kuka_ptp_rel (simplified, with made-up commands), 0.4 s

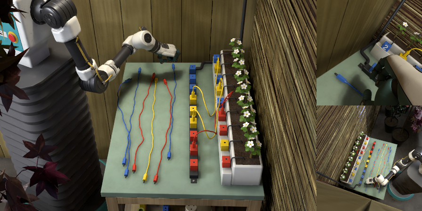R joints 4 11 95 -20 -63 56, 485 -368 83, 21 -1 -98, 67 -73 16, 12, tips 17 28 106, 17 67 108, 6 43 74, -10 40 66, -21 39 60. Torso joints 439. Base. Camera -976 -1198 1242, 65 40 -65, 50 -86 -4

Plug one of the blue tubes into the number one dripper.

PTP_REL {A1 2.99, A2 2.39, A3 -9.62, A4 9.20, A5 8.61, A6 13.17}
GRIP(12.7)
